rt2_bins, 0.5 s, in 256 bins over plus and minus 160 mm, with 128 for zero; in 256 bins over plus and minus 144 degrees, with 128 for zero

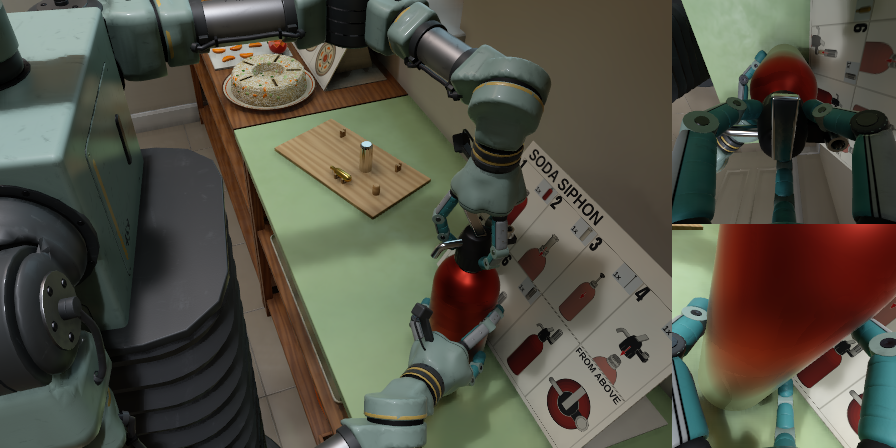R 548 2 100, 70 67 -24, 69 -72 0, 110, tips 0 -77 146, 48 30 148, -47 29 148. L 539 28 263, 0 0 -100, 82 57 0, 43, tips 0 28 146, 25 -16 146, -27 -15 146. Base. Camera 243 -505 850, 13 71 -69, 98 -18 0

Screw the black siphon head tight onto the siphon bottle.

0 128 128 128 128 128 128 85 128 128 128 128 128 128 128 128 128 128 128 128 128 128 76 203 128 128 128 128 128 128 128 128 128 128 128 128
